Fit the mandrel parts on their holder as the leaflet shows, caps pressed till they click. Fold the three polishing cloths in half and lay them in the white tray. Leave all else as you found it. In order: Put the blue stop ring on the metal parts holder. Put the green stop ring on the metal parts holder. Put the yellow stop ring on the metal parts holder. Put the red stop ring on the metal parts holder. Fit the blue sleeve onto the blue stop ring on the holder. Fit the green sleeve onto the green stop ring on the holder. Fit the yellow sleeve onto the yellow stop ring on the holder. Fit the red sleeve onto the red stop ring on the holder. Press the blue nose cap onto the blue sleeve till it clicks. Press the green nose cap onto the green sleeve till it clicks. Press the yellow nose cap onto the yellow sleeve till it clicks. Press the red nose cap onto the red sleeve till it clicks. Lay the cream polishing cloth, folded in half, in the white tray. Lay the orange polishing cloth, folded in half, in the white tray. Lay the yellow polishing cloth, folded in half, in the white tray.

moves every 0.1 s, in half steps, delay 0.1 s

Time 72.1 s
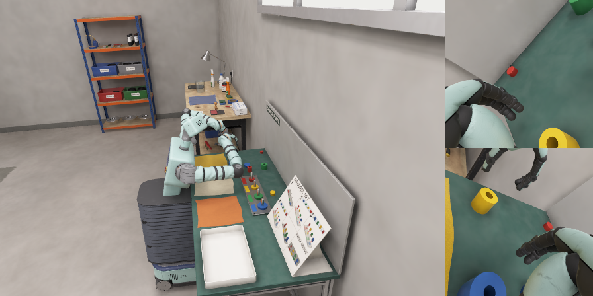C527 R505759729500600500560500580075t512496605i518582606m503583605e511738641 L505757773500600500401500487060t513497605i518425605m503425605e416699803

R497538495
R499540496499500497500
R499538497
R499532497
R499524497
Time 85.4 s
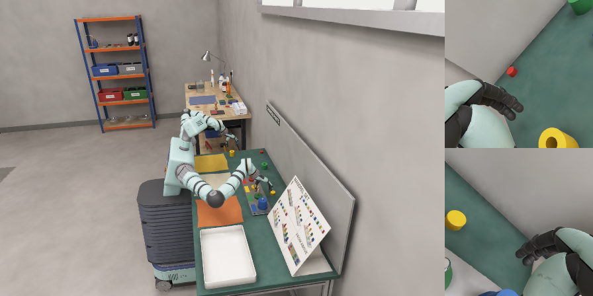C527 R550753614499600497600501501069t513498604i518580605m504579605e482726554 L505757773500600500401500487060t513497605i518425605m503425605e416699803

R507494588503482499500
R507494588503482499500
R507494588503482499500e555524564
R507494588502482501500e550522565
R507494588502482501500e545516567
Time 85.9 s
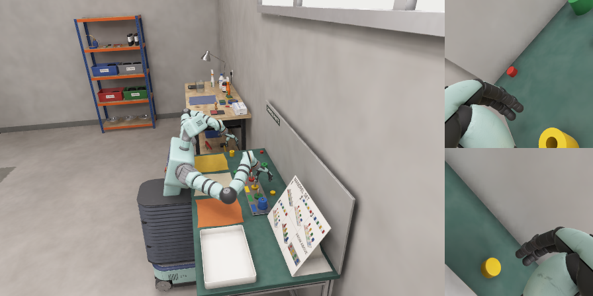C527 R553752638500600498598501518069t513498604i518580605m504579605e498731569 L505757773500600500401500487060t513497605i518425605m503425605e416699803

R507494588503482499500e540514570
R508494587503482499500e536514571
R508496587503482499500
R508498587503482499500
R508498587503482499500
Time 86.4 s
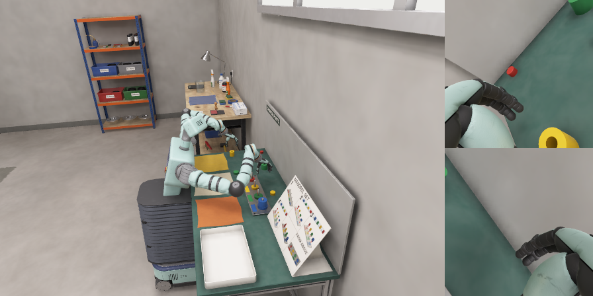C527 R556752663499600499594501534069t513498604i518580605m504579605e509734588 L505757773500600500401500487060t513497605i518425605m503425605e416699803

R508500587503484499500
R508504585501486498500
R510506587503488499500
R510508585503490499500
R510510585501490498500
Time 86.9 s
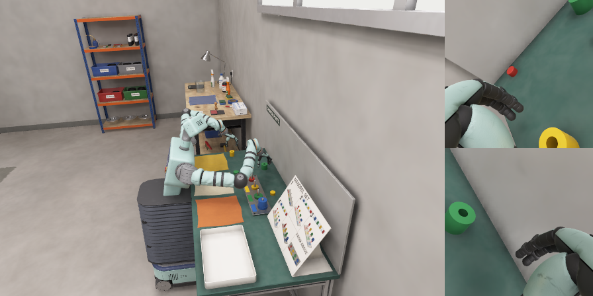C527 R559753688499600499588501547069t513498604i518580605m504579605e515735609 L505757773500600500401500487060t513497605i518425605m503425605e416699803

R510510585503488497500
R509512583503488497500
R510518581503490499500
R510526579503490499500
R507538561501490498500
